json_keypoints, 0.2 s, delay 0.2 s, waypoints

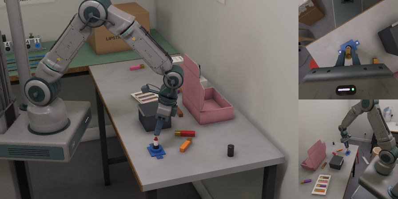R 491 -20 96, -28 0 -96, 0 100 0, 20. Base. Camera 690 -1487 941, -14 89 -44, 99 14 -4
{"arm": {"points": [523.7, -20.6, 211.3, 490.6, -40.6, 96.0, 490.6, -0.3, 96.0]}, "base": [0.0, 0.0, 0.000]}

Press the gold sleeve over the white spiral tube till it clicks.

{"arm": {"points": [521.9, -20.0, 207.7, 489.4, -36.1, 92.2, 489.4, -4.0, 92.2]}, "base": [0.5, 0.0, 0.000]}
